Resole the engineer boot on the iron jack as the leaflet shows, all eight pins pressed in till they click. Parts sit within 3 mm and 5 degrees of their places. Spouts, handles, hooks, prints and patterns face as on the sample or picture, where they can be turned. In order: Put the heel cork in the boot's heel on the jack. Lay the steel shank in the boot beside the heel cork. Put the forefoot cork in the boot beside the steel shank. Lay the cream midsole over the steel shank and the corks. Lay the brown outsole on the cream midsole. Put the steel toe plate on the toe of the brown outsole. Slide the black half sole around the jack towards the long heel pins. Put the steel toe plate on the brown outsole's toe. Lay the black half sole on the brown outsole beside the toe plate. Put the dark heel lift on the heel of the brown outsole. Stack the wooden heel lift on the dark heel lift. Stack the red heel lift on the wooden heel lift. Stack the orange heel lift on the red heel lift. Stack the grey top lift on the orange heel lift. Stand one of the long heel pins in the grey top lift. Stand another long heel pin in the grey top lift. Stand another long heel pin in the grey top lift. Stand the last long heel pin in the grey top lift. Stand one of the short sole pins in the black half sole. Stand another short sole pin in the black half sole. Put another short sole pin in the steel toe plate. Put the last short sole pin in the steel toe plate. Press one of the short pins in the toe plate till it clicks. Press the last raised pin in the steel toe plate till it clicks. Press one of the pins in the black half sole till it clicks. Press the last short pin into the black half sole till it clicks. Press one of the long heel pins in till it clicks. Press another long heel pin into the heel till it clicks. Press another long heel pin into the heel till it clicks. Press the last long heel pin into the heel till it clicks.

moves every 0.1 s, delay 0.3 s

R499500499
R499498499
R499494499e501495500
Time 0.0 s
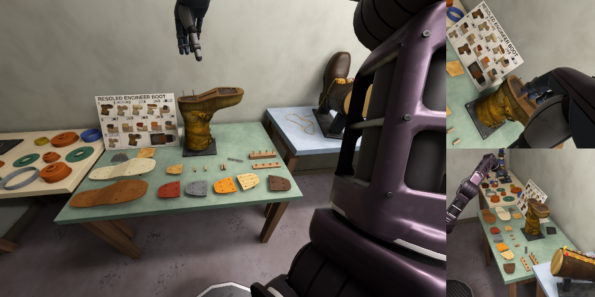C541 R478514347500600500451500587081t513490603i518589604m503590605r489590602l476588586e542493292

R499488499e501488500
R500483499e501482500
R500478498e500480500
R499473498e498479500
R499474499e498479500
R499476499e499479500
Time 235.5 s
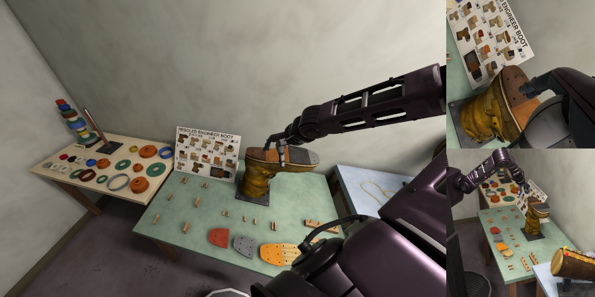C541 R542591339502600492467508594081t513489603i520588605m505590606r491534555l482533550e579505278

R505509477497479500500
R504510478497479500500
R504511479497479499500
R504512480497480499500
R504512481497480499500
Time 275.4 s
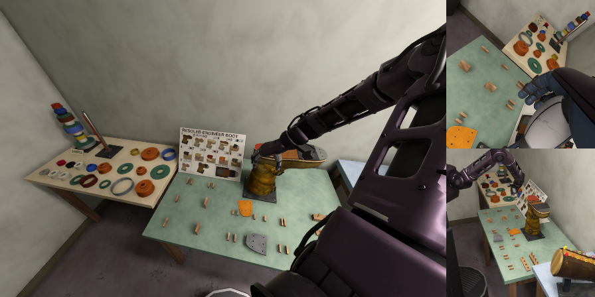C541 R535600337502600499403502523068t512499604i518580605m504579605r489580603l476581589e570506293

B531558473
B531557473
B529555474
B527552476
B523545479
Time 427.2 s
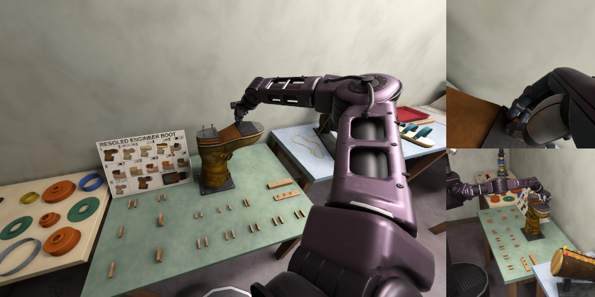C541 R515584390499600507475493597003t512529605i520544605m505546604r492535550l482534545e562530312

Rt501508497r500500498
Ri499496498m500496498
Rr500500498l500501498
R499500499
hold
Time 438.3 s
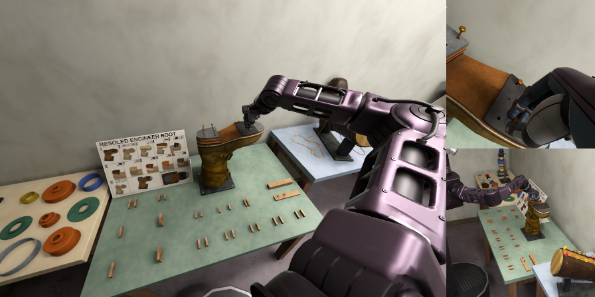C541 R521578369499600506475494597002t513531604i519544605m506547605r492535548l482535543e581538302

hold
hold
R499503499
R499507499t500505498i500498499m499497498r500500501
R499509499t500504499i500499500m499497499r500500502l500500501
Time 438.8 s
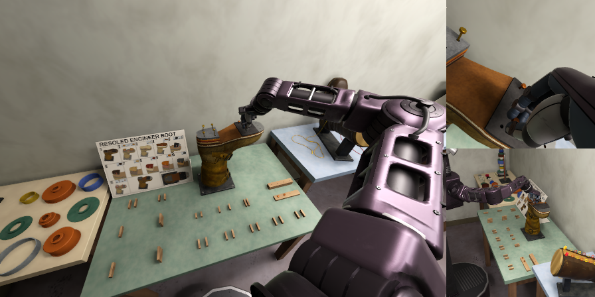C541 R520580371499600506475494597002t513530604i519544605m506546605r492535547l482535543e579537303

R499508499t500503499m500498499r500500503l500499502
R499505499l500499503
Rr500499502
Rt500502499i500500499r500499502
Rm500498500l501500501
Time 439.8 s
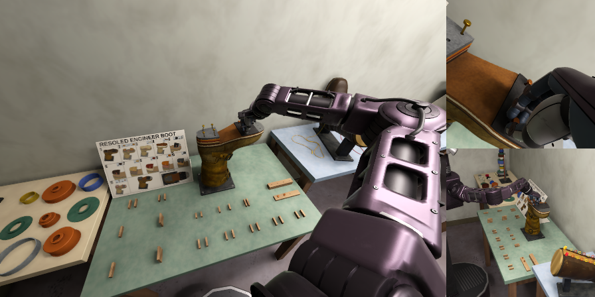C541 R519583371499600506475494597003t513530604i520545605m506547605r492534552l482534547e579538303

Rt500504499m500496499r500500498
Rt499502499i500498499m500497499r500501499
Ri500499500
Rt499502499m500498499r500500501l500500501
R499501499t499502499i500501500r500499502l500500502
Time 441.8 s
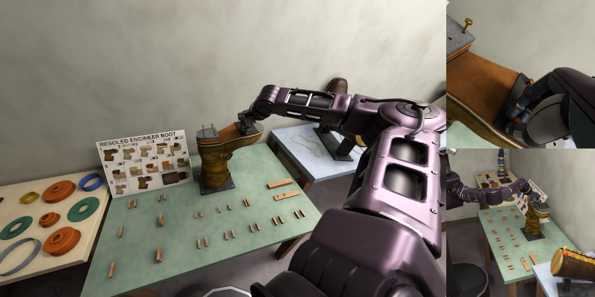C541 R519584371499600506475494597002t513530604i520544605m505546605r492534552l482534547e579538303

Rt500501500m500499499
Rt500499500i500501500m500501500
Rt500497500i500503500m500503500
Rt500495500i500505500m500505500
Rt500493500i500508500m500508500r500500501l500500501
R499499499t500492500m500508500r500500502
Rt500494500i500505501m500505500
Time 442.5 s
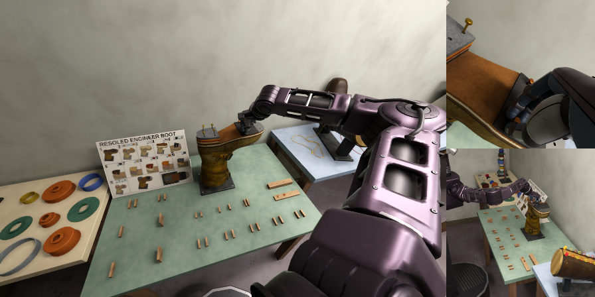C541 R519584371499600506475494597004t513529604i520545605m505548605r492534552l482534547e579538303

Rt500499500m500501500r500500502l500500501
Rt500502500m501499500r500500502l501499502
hold
R500493499m500499500
R500483499m500499500l500500501
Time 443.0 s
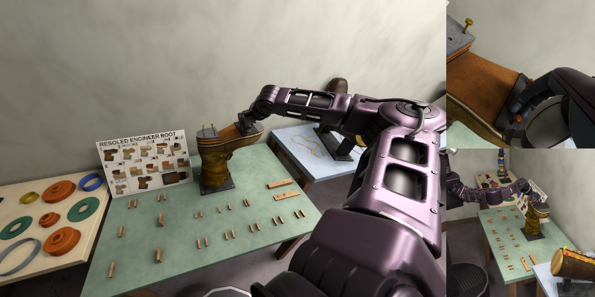C541 R519584371499600506475494597020t513522604i520554605m505556605r492534554l482534548e579538303

R500475498
R500472497
R503479490
R509493479
R516509470
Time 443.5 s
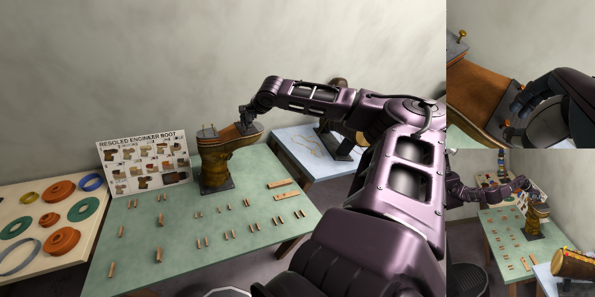C541 R520577371499600506475494597018t513524604i520554606m505554605r492534555l482533550e579536303

R520522468501500500500
R522533472
R523541478
R524546484500500500500
R524547489e514543473
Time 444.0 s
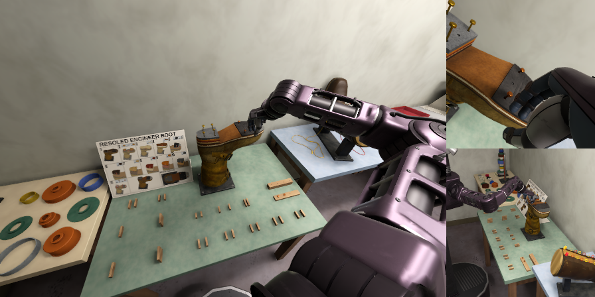C541 R526579359498600508475492597017t513524604i520554606m505554605r492534555l482533550e587544296

R525547493e512537471
R526547495501500500500e509531471
R527547496
R529547496500500500500
R530546496
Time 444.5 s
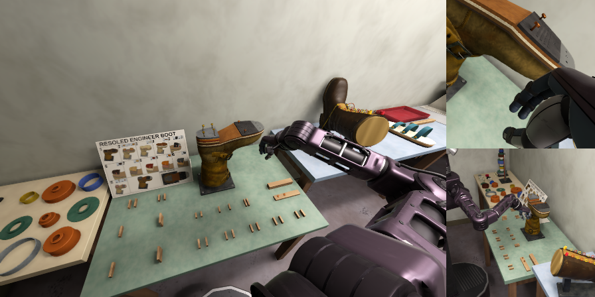C541 R540603352498600508475492597017t513524604i520554606m505554605r492534555l482533550e596567283

R530545496
R530545496e501511483
R531544496500500499500
R532542496
R532542495
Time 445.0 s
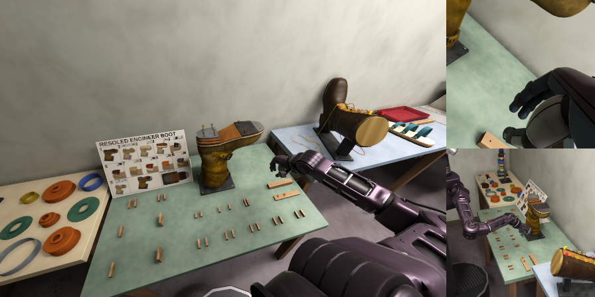C541 R555627350497600508475492596017t513524604i520554606m505554605r492534555l482533550e598580269

R529537495
R524530496
R515524498
R506520499499500499500
R501514500
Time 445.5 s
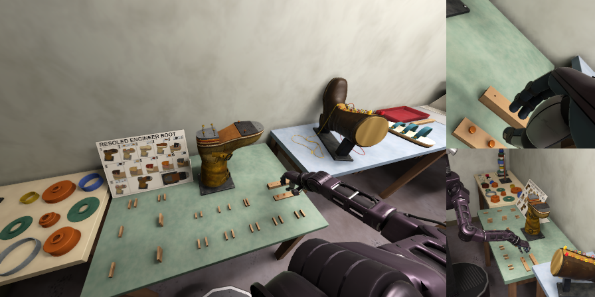C541 R571649348498600508475492596017t513524604i520554606m505554605r492534555l482533550e598583263

R499506500
hold
hold
hold
hold
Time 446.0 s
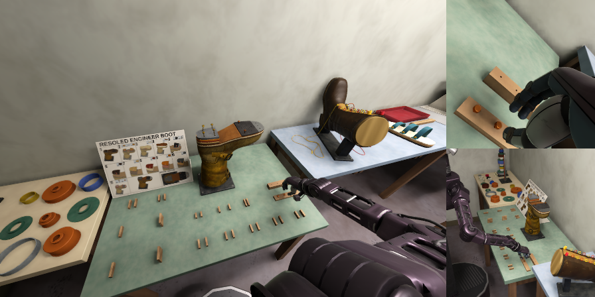C541 R574656347499600507475493597017t513524604i520554606m505554605r492534555l482533550e597584265

hold
R498499500
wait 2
R499501500
R498509500
R496518500500500501500
R496520500
R498515500
R499508500
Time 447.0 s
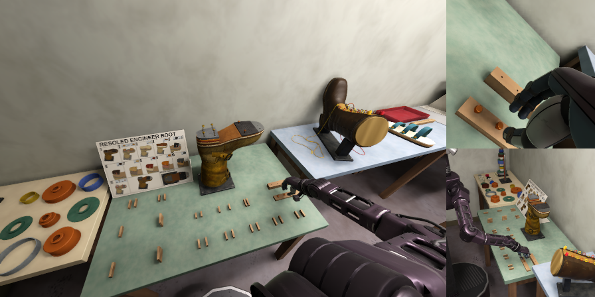C541 R574658348499600507475493597017t513524604i520554606m505554605r492534555l482533550e597585265

hold
hold
hold
hold
Rt500504500i500494500m500495500
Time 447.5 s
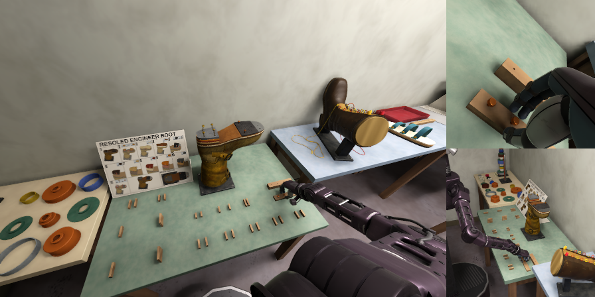C541 R573664348498600507475493597017t513524604i520554606m505554605r492534555l482533550e595589266

hold
Rt500504500i500494500m500495500
Rt500504500m500496500
Rt500504500
Rt500501500i499498500m500499500
Rt500505498i499496498m500498498r500500499l500500499
Rt501508497i499495498m500497498r500500497l500500498
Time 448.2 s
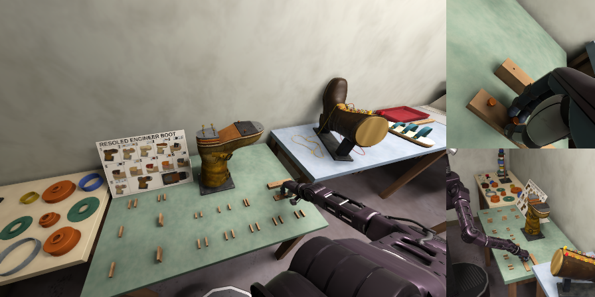C541 R573664348498600507475493597007t513528605i520547606m505548605r492534555l482533550e595589266

hold
Rt501509497m500497499l501500498
Rr499500498l501500498
Rr499500498
R499494500r500500498l500500498
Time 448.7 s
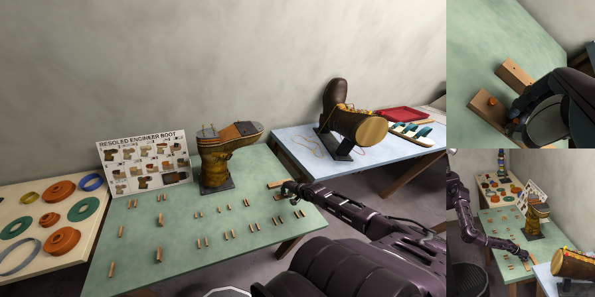C541 R573664348498600507475493597004t513529604i520544605m506546604r492534553l482533548e595589266

R499485500r500500498l500500498
R497477502i499497499r500500498
R494470505
R491463511t500507498m499497499r500501498l500501498
R489457516
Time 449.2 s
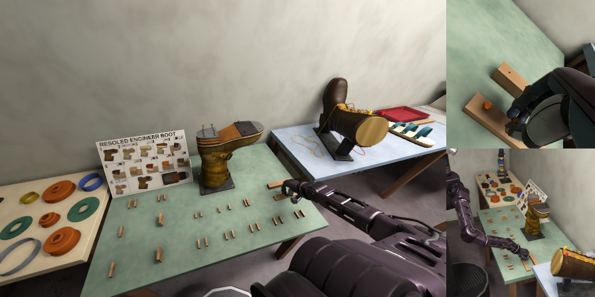C541 R573660348498600507475493597002t513530604i520545605m506546604r492534550l482533545e596588266

R487453520
R486452521
R487451522
R487451522m500496498r500501499l500501499
R487451523
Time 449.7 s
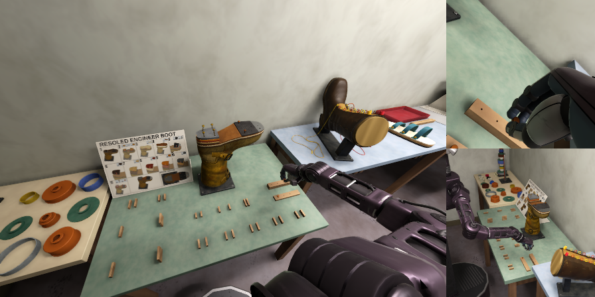C541 R569639355498600507475493597002t513531604i520545605m505546605r492535548l482534543e598580269

R488452523
R488452524
R487451524
R486451524
R485452524
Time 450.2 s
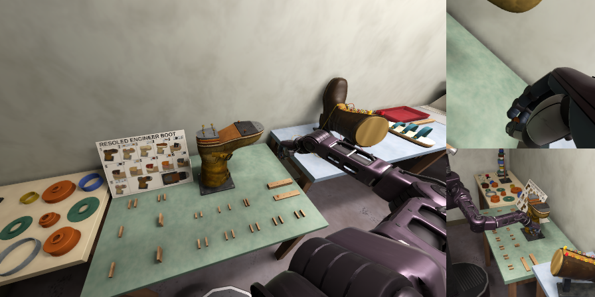C541 R563614367498600507475493597002t513531604i520545605m505546604r492536547l482535542e597570279

R483454524
R481455524
R476459523e477464524
R470466521e474469523
R465477518
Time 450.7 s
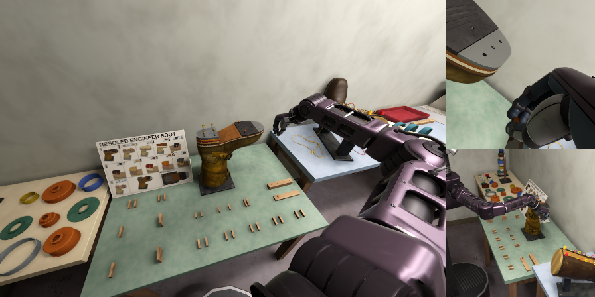C541 R555590380498600507475493597002t513531604i520545605m505546604r492536547l482535542e591553292

R462488514
R467499508
R478507503
R488508500
hold
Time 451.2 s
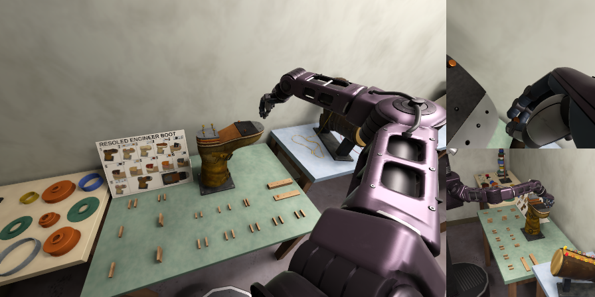C541 R539577390498600507475493597002t513531604i520545605m505546604r492536547l482535542e578537304

hold
hold
Rt500506498m500496498r499501500
hold
R500499498
hold
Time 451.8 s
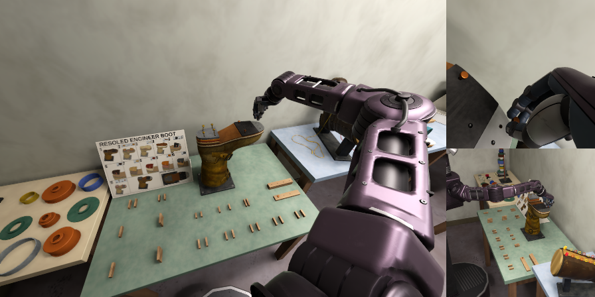C541 R535580391498600507475493597002t513531604i520545605m505546604r492536547l482535542e574536306

hold
hold
R499503499
R498507498
R497509498
R498508498
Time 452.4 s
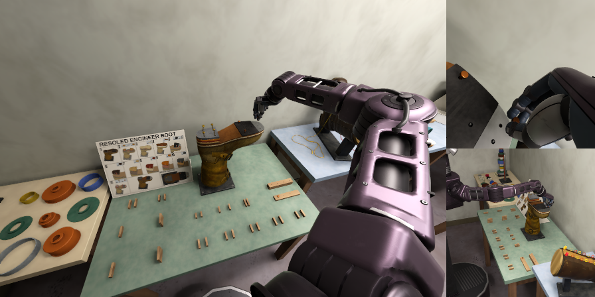C541 R535580390498600507475493597002t513531604i519545605m505546604r491536547l482535542e575536306

R498505499
hold
hold
hold
R500501499
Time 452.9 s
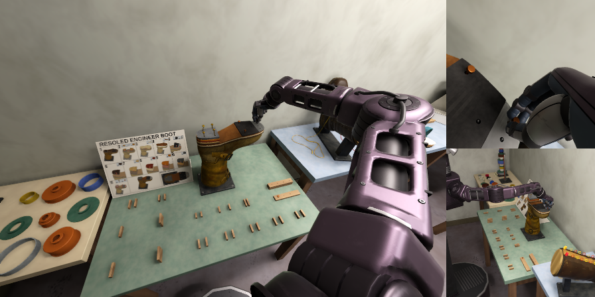C541 R534584390498600507475493597002t513531604i519545605m505546604r491536547l482535542e575537306

R500503499
hold
hold
hold
Rt500503499i500499500m500498499
